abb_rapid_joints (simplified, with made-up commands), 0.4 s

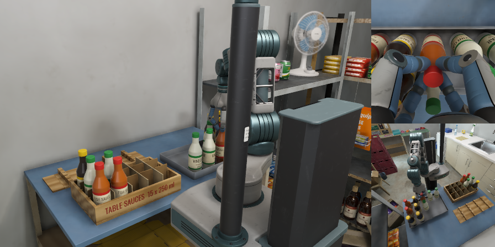R joints 68 -45 0 119 0 61 -69, 402 -276 175, 0 0 -100, 70 71 0, 18, tips 0 -18 155, 19 0 156, 0 19 156, -19 0 156. Torso joints 589. Base. Camera -469 641 613, 73 -60 -32, -63 -78 1
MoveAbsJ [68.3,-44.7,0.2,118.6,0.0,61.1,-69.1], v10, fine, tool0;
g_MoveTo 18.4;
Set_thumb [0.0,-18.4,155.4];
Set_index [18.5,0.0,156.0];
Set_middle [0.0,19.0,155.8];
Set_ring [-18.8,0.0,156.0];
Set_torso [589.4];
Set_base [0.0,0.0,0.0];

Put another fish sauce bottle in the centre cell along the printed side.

MoveAbsJ [66.4,-42.2,-4.7,107.1,0.0,77.6,-69.9], v300, fine, tool0;
g_MoveTo 4.0;
Set_thumb [0.0,7.5,138.4];
Set_index [-21.3,0.0,125.6];
Set_middle [0.0,-19.4,126.3];
Set_ring [20.1,0.0,125.6];
